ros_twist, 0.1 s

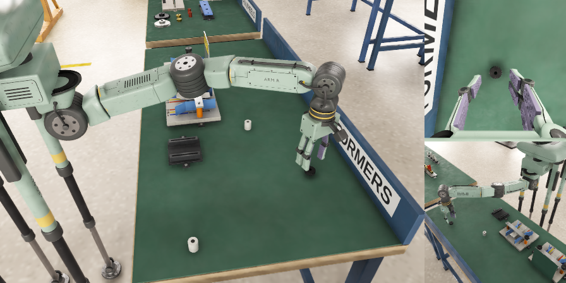R 881 -215 60, 0 1 -100, -96 -28 0, 56. Base. Camera 478 -838 687, 14 77 -63, 98 -21 -4

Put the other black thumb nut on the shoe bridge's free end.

twist: {linear: {x: 0.000, y: 0.000, z: -0.026}, angular: {x: 0.00, y: 0.00, z: 0.00}}
gripper: {position: 0.044}
cmd_vel: {linear: {x: 0.000, y: 0.000}, angular: {z: 0.00}}
